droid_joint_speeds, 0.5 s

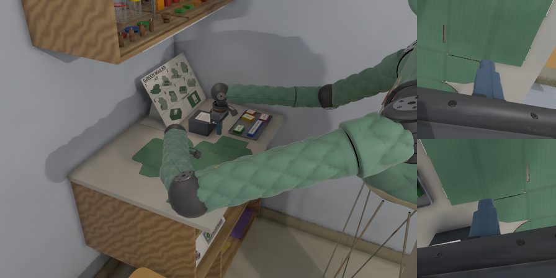R joints 40 34 -45 85 51 -95 30, 837 -279 72, -1 2 -100, -4 100 2, 0. L joints 68 32 -91 86 72 -75 58, 821 111 71, -1 -2 -100, -4 100 -2, 0. Torso joints 850. Base. Camera 151 1107 1048, 40 -74 -55, -88 -48 1

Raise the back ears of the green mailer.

[0.08, -0.09, -0.02, -0.24, -0.04, 0.07, -0.11, 1.00, 0.00, -0.09, 0.01, -0.23, 0.02, 0.01, -0.14, 1.00, 0.001, 0.000, 0.000, 0.000]
